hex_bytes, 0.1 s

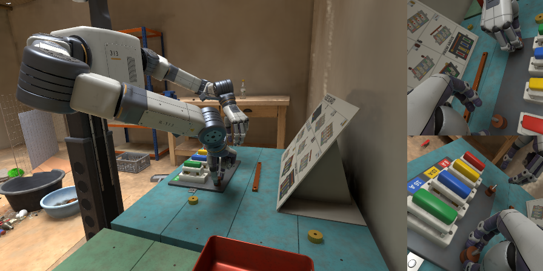R 29 303 636, -2 100 5, 36 -3 93, 16, tips 14 30 124, 24 59 125, 6 61 125, -10 42 56, -22 42 51. L 106 240 829, 0 100 0, -40 0 92, 34, tips 15 -22 124, 24 -72 125, 7 -72 125, -10 -40 66, -21 -39 59. Base. Camera 1138, -1 25 97, 100 5 0

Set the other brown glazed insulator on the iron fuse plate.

800800800800800800FE97EA7A582B80D82C80E80882680F800800800800800800800800800800800800A9D7FF7E28008018138018018147FF800800800800800800800800800
